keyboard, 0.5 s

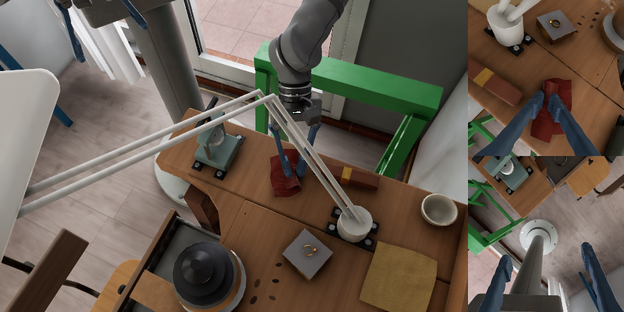R -304 490 553, 0 100 0, -84 0 -54, 124. L 50 712 350, -3 83 -56, -100 -7 -6, 9. Camera 731, -10 87 48, 99 11 0

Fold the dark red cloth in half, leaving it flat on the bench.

L> d1 r1 z6
